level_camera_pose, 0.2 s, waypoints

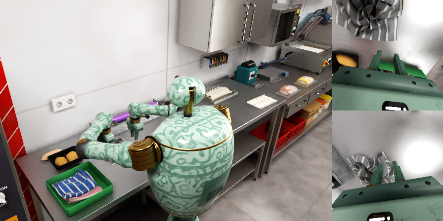R -173 987 1445, -6 100 6, 68 8 -73, 28. L -324 984 1312, -3 100 4, 68 5 -73, 34. Base. Camera 1105, 1 48 88, 100 -3 0
R457747611494600506568508427028 L419746578497600504568505427034 B500500500

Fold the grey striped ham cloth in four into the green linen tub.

R457748612495600506571508430026 L420748579498600503571504430034
